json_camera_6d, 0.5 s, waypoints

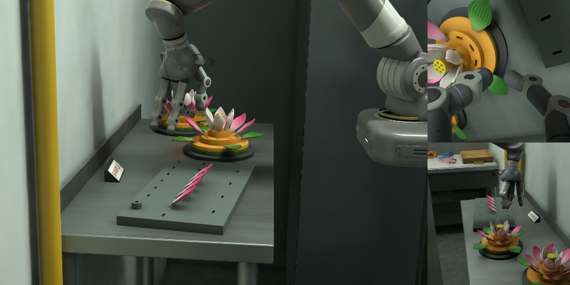R -50 -93 1854, 23 83 50, -62 53 -58, 12, tips 0 -19 176, 30 124 157, 0 16 178, -30 123 159. Base. Camera 527, 2 -97 -25
{"arm": {"position": [-0.050, -0.093, 1.854], "rotation": [0.751, 0.176, -0.636, -0.618, 0.526, -0.585], "gripper": 0.012, "thumb": [0.000, -0.019, 0.176], "index": [0.030, 0.124, 0.157], "middle": [0.000, 0.016, 0.178], "ring": [-0.030, 0.123, 0.159]}, "base": [0.000, 0.000, 0.000]}

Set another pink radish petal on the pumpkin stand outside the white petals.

{"arm": {"position": [-0.019, -0.067, 1.756], "rotation": [0.981, -0.029, 0.190, 0.169, 0.606, -0.777], "gripper": 0.013, "thumb": [0.000, -0.020, 0.176], "index": [0.030, 0.126, 0.156], "middle": [0.000, 0.017, 0.178], "ring": [-0.030, 0.125, 0.156]}, "base": [0.000, 0.000, 0.000]}
